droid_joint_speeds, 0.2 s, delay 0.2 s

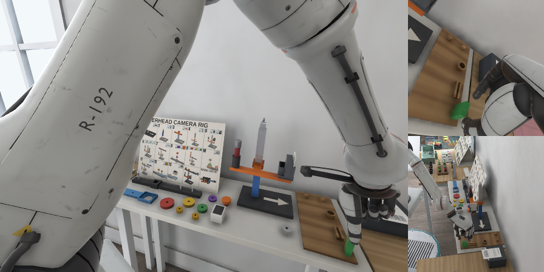R joints 29 25 109 47 17 -86, 638 -269 91, 1 -18 -98, 100 5 0, 26, tips 22 33 176, 22 98 177, 9 62 105, -14 57 93, -30 56 84. Torso joints 472. Camera 74 -211 481, 72 62 -31, 65 -76 1

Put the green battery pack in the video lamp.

[0.00, 0.00, 0.00, 0.00, 0.00, 0.00, 0.79, 0.000, 0.000, 0.000, 0.000, 0.000, 0.000, 0.000, 0.000, 0.000, 0.000, 0.000, 0.000, 0.000, 0.000, 0.000, 0.000]
